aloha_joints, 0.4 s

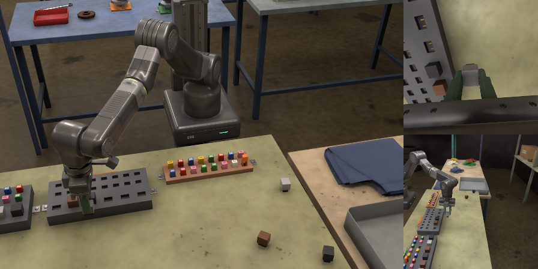R joints 35 59 42 0 79 -119, 592 -444 112, 0 1 -100, 100 -9 0, 25. Torso joints 509. Base. Camera 1478 -339 971, -78 18 -60, 23 97 0
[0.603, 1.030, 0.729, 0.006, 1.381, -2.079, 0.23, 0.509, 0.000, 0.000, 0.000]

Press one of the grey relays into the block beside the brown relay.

[0.732, 1.043, 0.705, 0.006, 1.395, -2.265, 0.00, 0.509, 0.000, 0.000, 0.000]
